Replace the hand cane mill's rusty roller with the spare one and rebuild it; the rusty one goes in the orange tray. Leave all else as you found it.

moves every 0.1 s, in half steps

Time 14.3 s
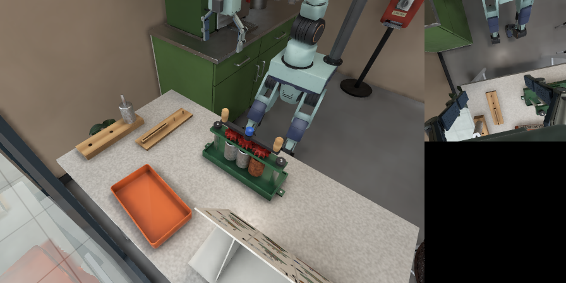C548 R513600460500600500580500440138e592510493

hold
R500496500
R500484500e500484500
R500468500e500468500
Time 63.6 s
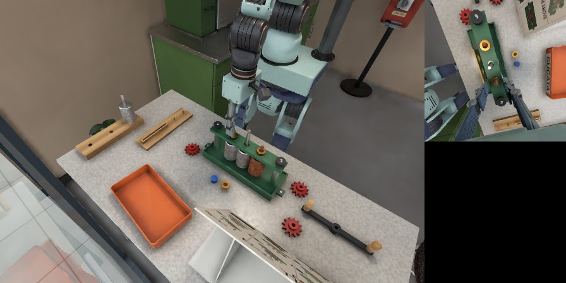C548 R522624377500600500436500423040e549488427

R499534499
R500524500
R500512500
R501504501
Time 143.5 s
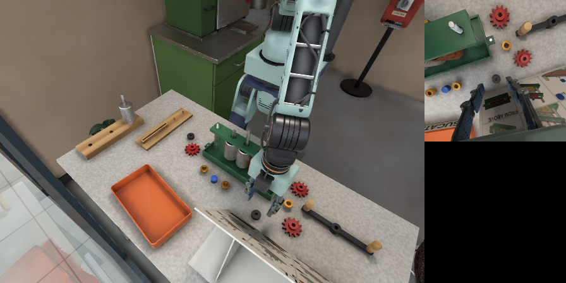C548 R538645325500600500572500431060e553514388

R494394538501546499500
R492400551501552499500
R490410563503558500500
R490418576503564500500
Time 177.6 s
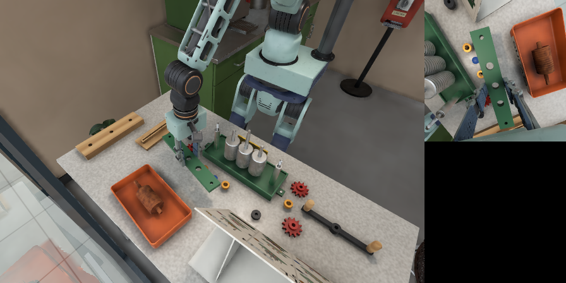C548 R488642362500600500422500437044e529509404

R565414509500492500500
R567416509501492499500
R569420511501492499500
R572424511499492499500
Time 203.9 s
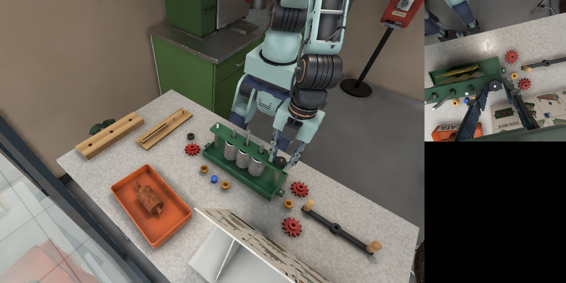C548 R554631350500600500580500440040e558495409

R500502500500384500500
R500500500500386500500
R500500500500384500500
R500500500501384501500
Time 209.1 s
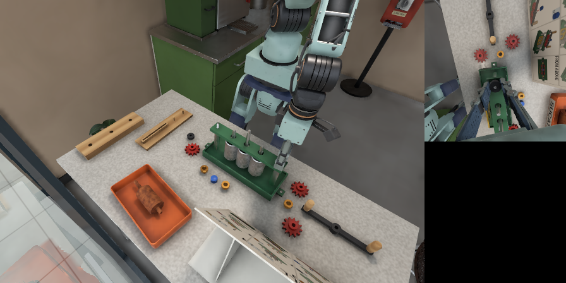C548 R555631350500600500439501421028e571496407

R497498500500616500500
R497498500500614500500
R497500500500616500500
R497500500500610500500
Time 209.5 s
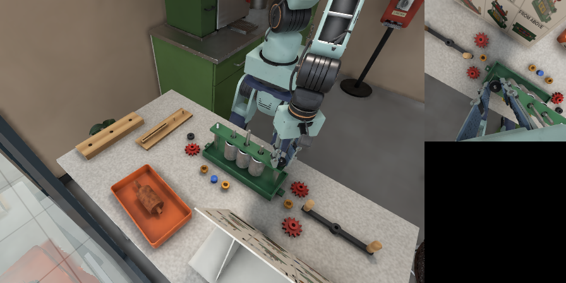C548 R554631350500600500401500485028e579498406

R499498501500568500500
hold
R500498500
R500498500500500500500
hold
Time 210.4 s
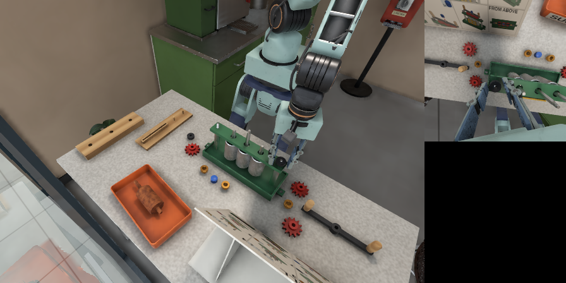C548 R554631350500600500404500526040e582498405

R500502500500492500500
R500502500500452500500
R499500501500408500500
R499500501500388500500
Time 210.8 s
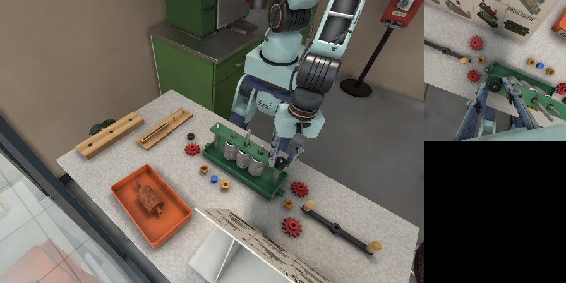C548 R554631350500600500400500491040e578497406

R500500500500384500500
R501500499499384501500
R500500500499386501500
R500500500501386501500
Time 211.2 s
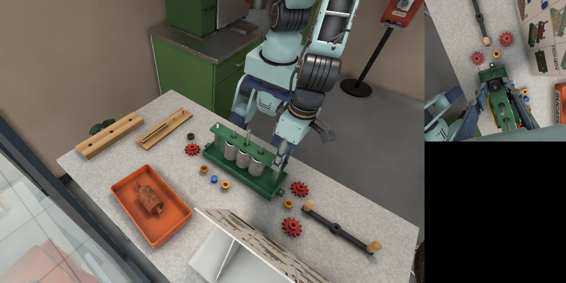C548 R554631350500600500434500425040e571496407

R499498499501384501500
R500500500500386500500
R500500500500384500500
R500500500500384500500
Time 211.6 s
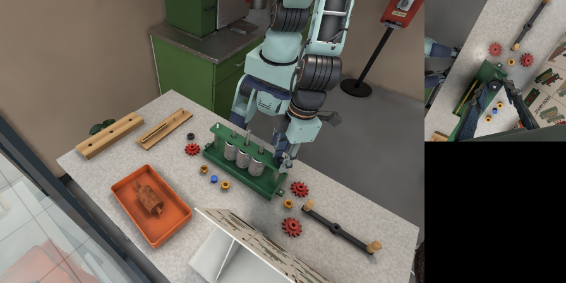C548 R554631350500600500526500403040e564495408

R500500500500384500500
R500500503501384501500
R500500500501384501500
R500500500500384500500
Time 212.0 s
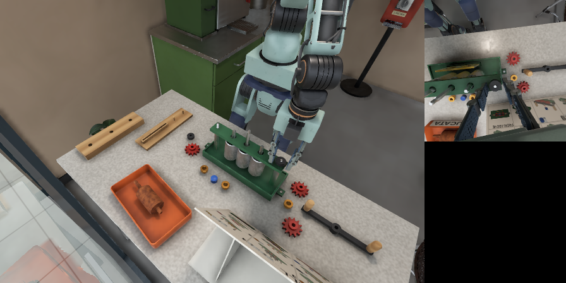C548 R554631350500600500591500459040e557495409

R500500500500386500500
R500500500501384501500
R500502500501384501500
R500502500500386500500
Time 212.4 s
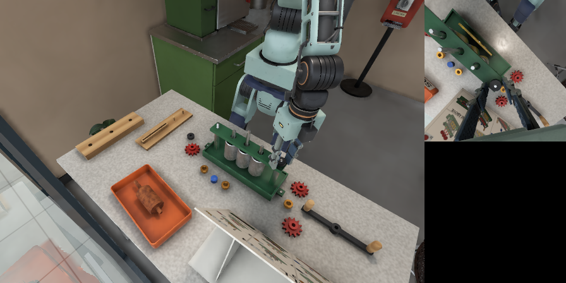C548 R554631349500600500590500543040e550496409

R500500500500384500500
R500500500501384501500
R500500500501384501500
R500500500500384500500
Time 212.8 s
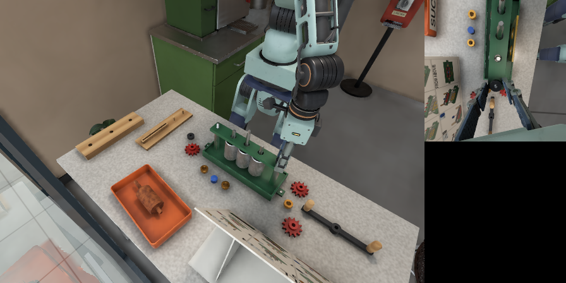C548 R554631349500600500525500597040e542498410

R500500500500384500500
R500500500500384500500
R501502501501384501500
R500502500501384501500
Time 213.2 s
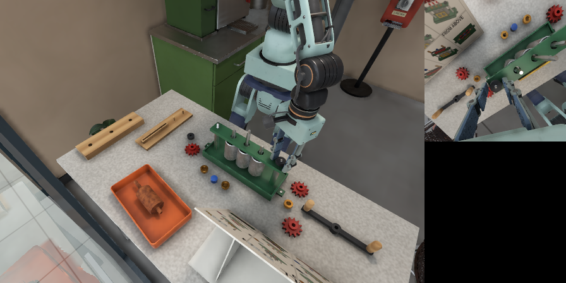C548 R554631350500600500441500581040e534501411

R500500500500386500500
R500500500500386500500
R500500503500392500500
R500502500500432500500
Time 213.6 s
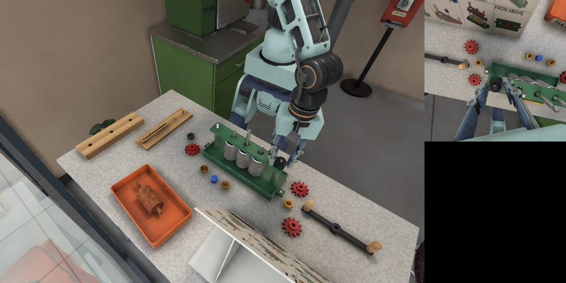C548 R555631350500600500402500519040e524506412

R500500500500476500500
R501500499
hold
R500500500500502500481
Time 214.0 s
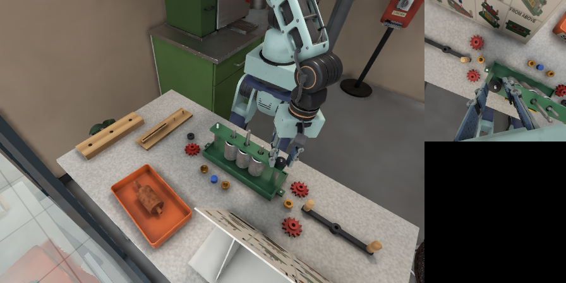C548 R554631349500600500400500498040e523506412

hold
R500500500
hold
hold
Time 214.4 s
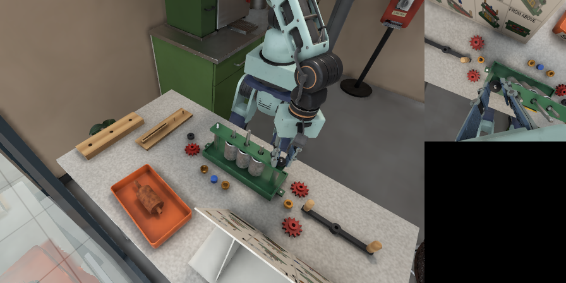C548 R554631349500600499400500499029e523506412

hold
R500500500500508500500
R500500500500548500500
R500500500500592500500
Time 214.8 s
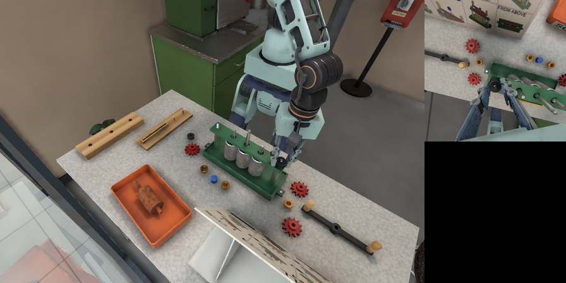C548 R554631349500600500401500514028e525505412

R500500500500612500500
R500500500499614499500
R500500500499614499500
R501500499499616499500
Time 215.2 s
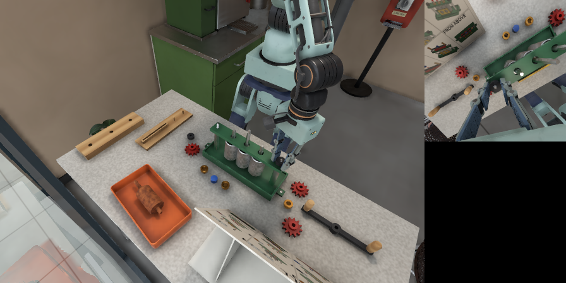C548 R554631350500600500456500590028e534501411

R501500499499616499500
R501500499499614499500
R501500499499616499500
R500500497499614501500
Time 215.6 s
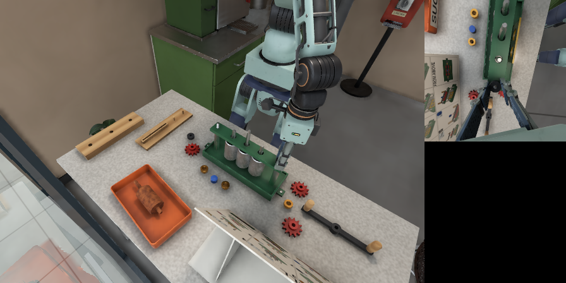C548 R554631350500600500540500591028e543498410

R502500496499614501500
R502498496497616500500
R502498496497616500500
R500498494497614500500
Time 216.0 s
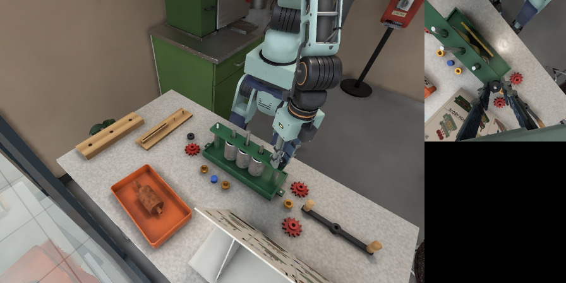C548 R554631350500600501596500528028e551496409

R500498494499616499500
R499498496499618499500
R499498496497616500500
R499498496497614500500
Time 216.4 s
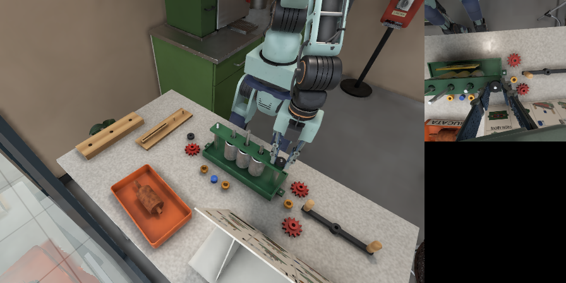C548 R555631350500600500583500444028e558495409

R497498494499614499500
R496498496499614499500
R496498496499616501500
R497498497499616501500
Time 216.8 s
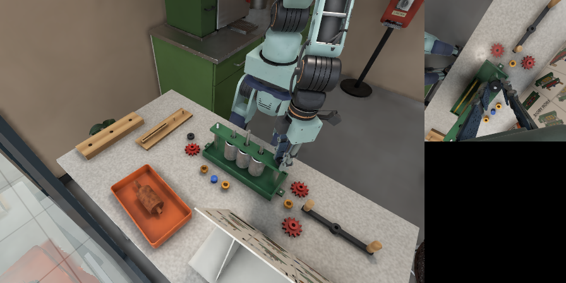C548 R555631350500600501511501401028e565496407

R497498497499616501500
R496498498499616501500
R496498498499616501500
R496498498500616500500
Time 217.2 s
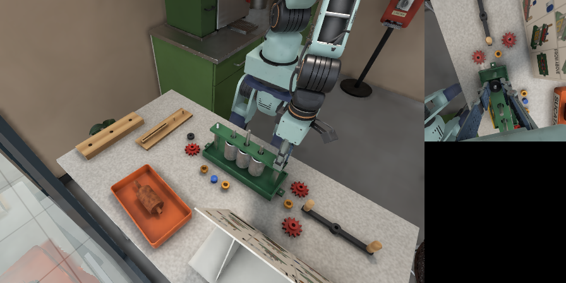C548 R555631350500600500430500428028e572496407

R497498500500616500500
R497498500500616500500
R497500500500618500500
R497500500500608500500
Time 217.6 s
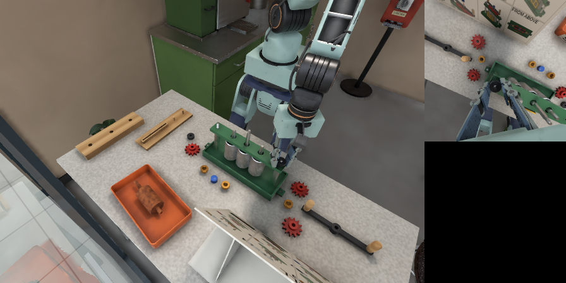C548 R554631350501600500400501506029e580498405

R499500501500570500500
hold
Re511504498
hold
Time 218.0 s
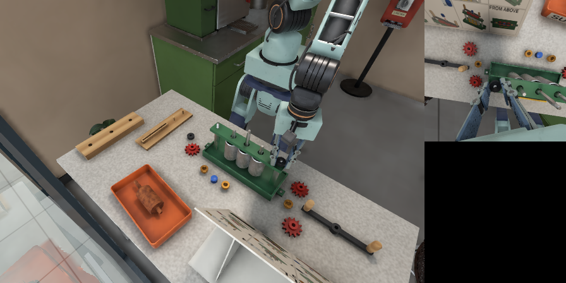C548 R554631350500600500403501526028e583499405

R500500500
R500500500501502501511
hold
R500500500500500500500
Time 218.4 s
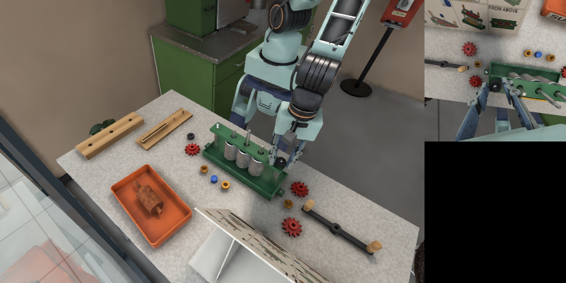C548 R554631350500600500404500527040e584499405

hold
R500500500500492500500
R500500500500452500500
R500500500500408500500
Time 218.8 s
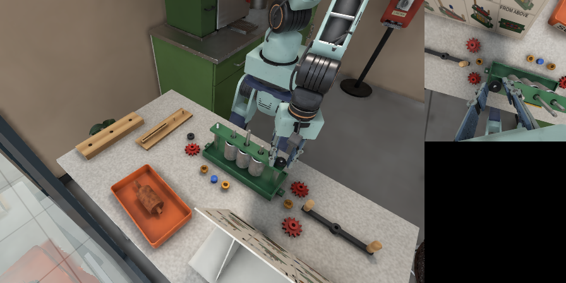C548 R554631350500600500400500502040e582499405

R499500501500388500500
R500500500500386500500
R500500500500386503500
R501500499499394501500
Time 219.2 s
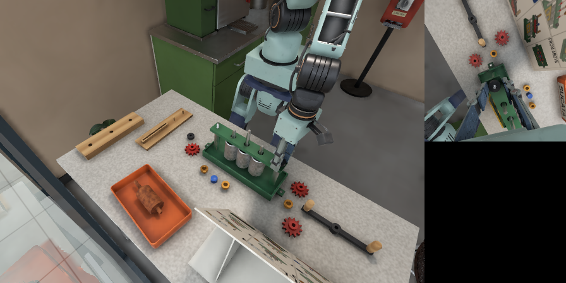C548 R554631350499600500433499426040e575497406

R500500500500434500500
R499500499500476500500
hold
hold
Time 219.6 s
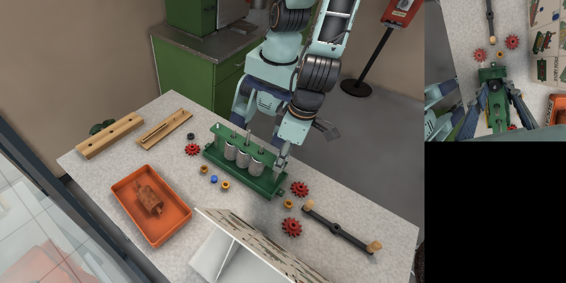C548 R554631349500600500449500414040e572496407

R500500500500502500482
hold
hold
R499500499500500500500
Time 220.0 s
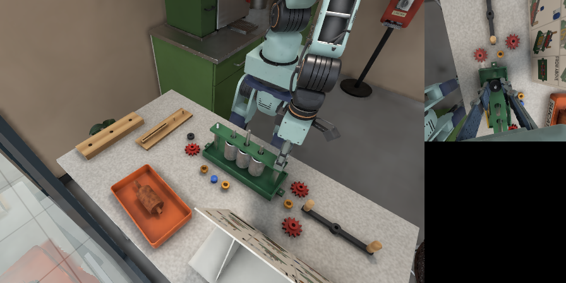C548 R554631350500600500449500414028e572496407

hold
hold
R497500497500508500493
R499500499500548500500
R499500499499592499500
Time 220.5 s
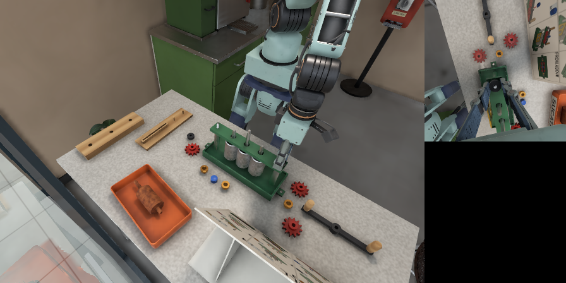C548 R554631350500600501437500422029e573497406

R500500497499614499500
R499500499500618500500
R499500499500618500500
R499500499500608500500
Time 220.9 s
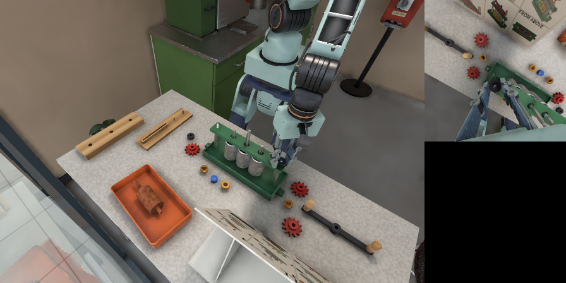C548 R554631350501600500400501496029e581498405

R499500499500568500500
hold
R499500501500506503500
hold
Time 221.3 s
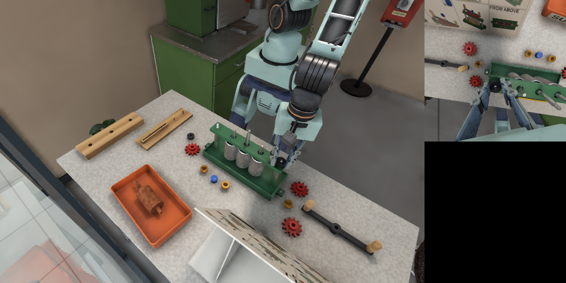C548 R554631349500600500403500526028e584499405

hold
R499500501500500500500
hold
R499500501500500500511
hold
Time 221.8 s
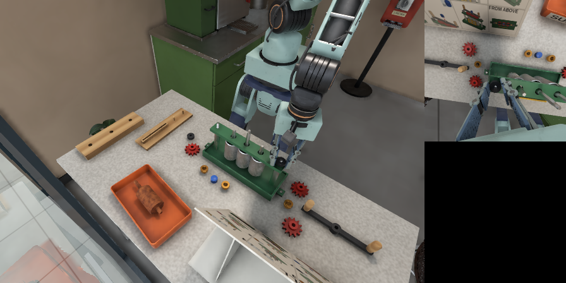C548 R554631350500600500404500526034e584499405

hold
hold
R503500500500474500500
R503500500501428501500
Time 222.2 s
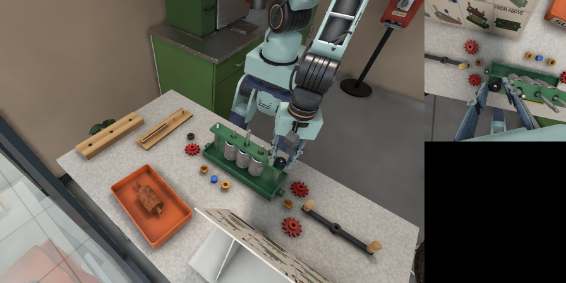C548 R554631350500600500401500512040e583499405

R500500500501394501500
R499500499500384500500
R500500500500384500500
R500500500500384500500
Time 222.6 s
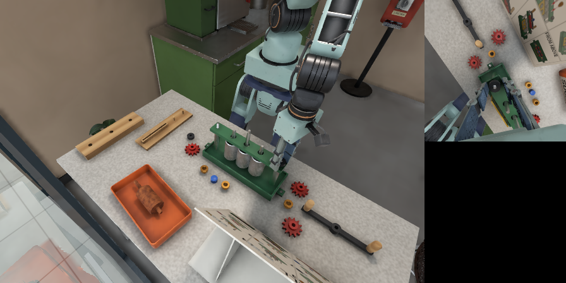C548 R554631350500600500427500432040e576497406

R500500500500384500500
R500500500500384500500
R500500500500384500500
R500500500500384500500
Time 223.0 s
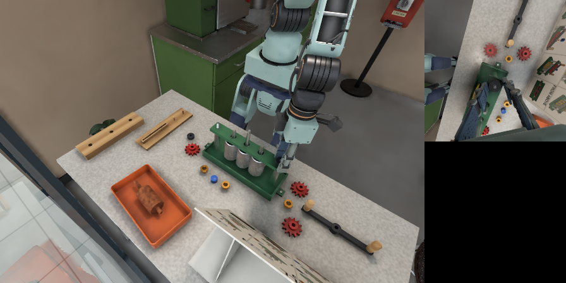C548 R554631350500600500505500400040e568496407

R499500499499384501500
R500500500501384501500
R501500501501384501500
R500500500500384500500
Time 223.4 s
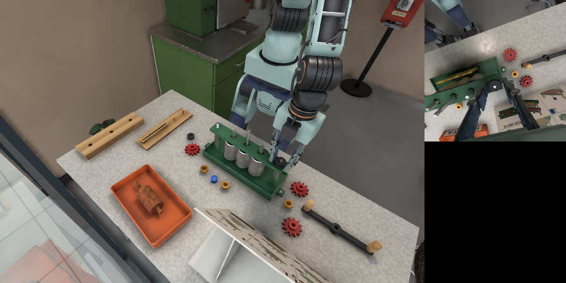C548 R554631350500600500581500441040e561495408

R500500500500384500500
R500500500501386501500
R500500500501386501500
R500500500500386500500
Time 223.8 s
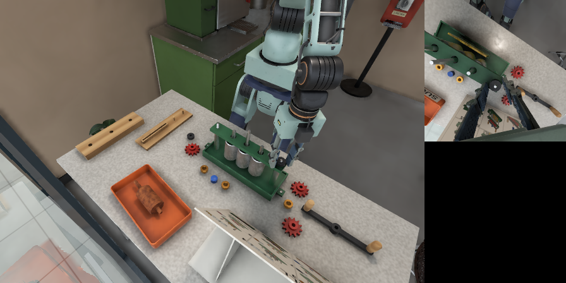C548 R554631350500600500599500513040e554496409

R500500500500384500500
R500502500500384500500
R500502500501384501500
R500500500501384501500
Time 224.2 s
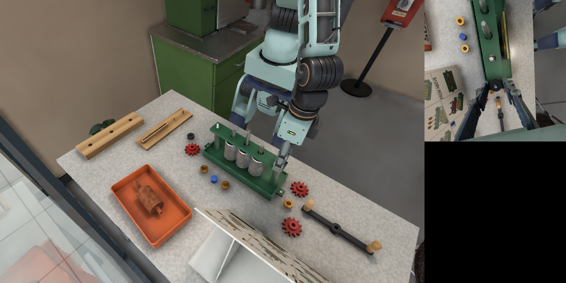C548 R555631349500600500544500590040e547497410

R500500500500384500500
R500502500500384500500
R501502501501384501500
R499502501501384501500
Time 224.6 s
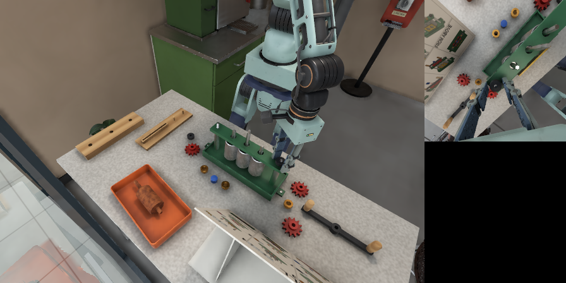C548 R555631349500600500459500591040e538499410

R499502499500384500500
R497502500500386500500
R500502500500386500500
R500502500500384500500
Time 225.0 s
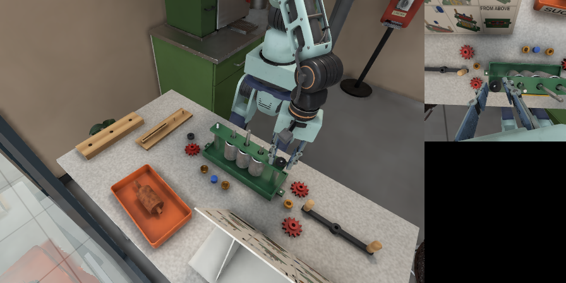C548 R554631350500600500407500537040e529503411

R500502500500410500500
R500502500500458500500
hold
hold
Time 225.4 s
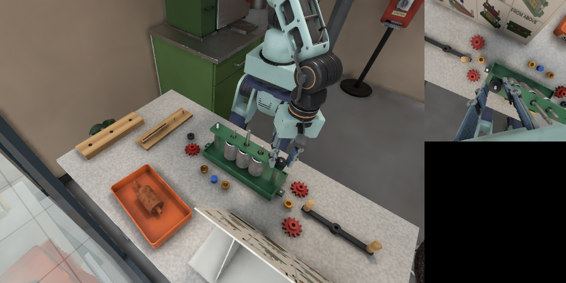C548 R554631349500600499400500497040e525506412

R501502501501500501482
hold
hold
R497502500500502500500
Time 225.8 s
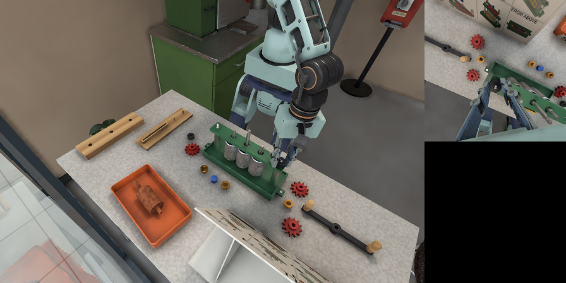C548 R554631349500600500400500496029e525506411

hold
hold
R500502500500510500493
R500502500499550499504
R500500500499596499500
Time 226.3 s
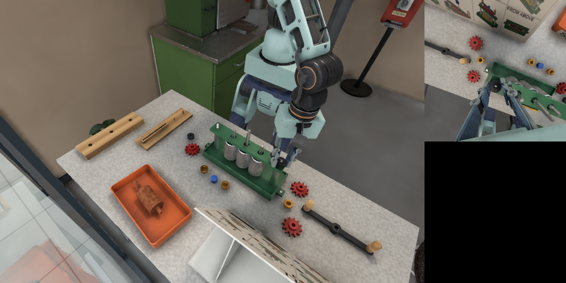C548 R554631349500600500401500510029e526505411

R500500500500616500500
R500500500500618500500
R500500500500618500500
R501500499500618500490
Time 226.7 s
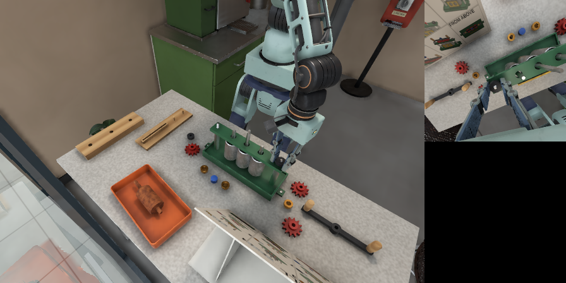C548 R554631350501600500444500583029e535500411

R501500499499616501500
R501500499500618500500
R503500497499620499500
R500500497499620499500
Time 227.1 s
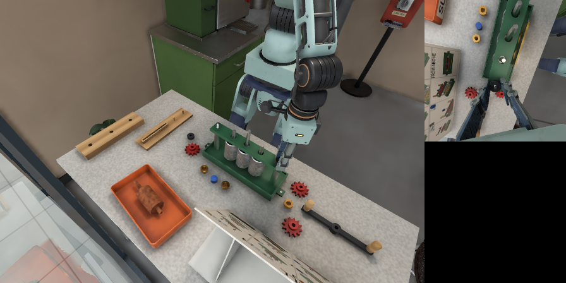C548 R554631350500600500528500596030e544498410

R500500497500618500500
R500500497499618501500
R499500499499620501500
R499500499499620499500
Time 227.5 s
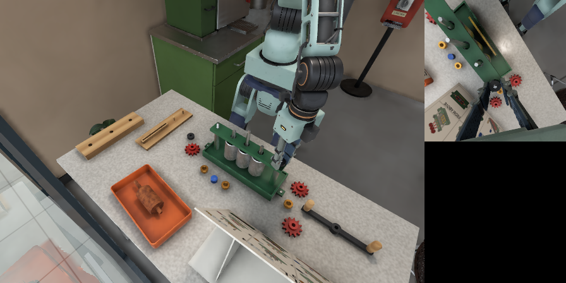C548 R555631350500600500592500540029e552496409

R499500499499618499500
R499500499500618500500
R499500501500616500500
R500500500500618500500
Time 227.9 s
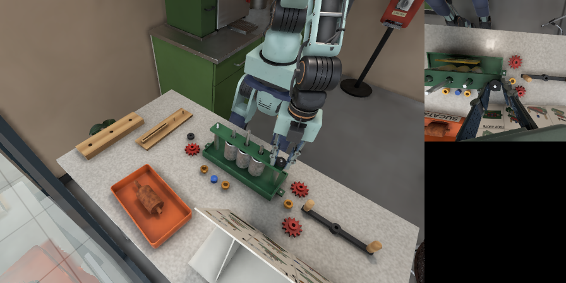C548 R554631349500600500590500456029e559495408

R501500501500620500500
R501500501500620500500
R503500500499618499500
R501498499499618499500
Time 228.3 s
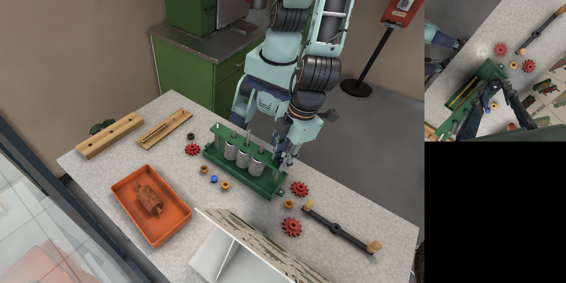C548 R554631350500600500524500403029e566495407

R501500499499620499500
R501500499500618500500
R500500497500620500500
R500500497499620499500
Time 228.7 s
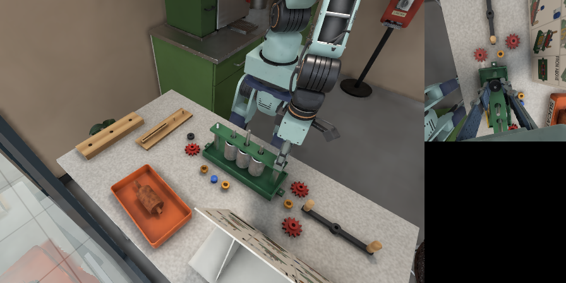C548 R554631350500600500440500420029e573496406

R499500499499618499500
R497500500500620500500
R499500499500618500500
R499500499500610500500
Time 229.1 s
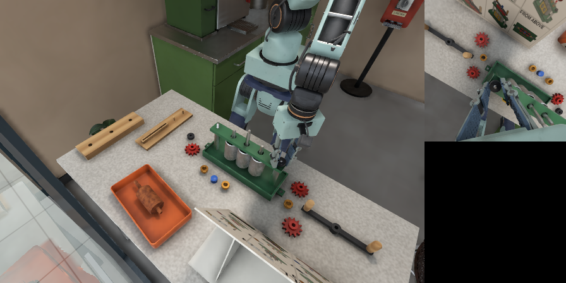C548 R554631350501600500400501495029e581498405

R499500501500570500500
hold
R500500500
R500500500501504501500
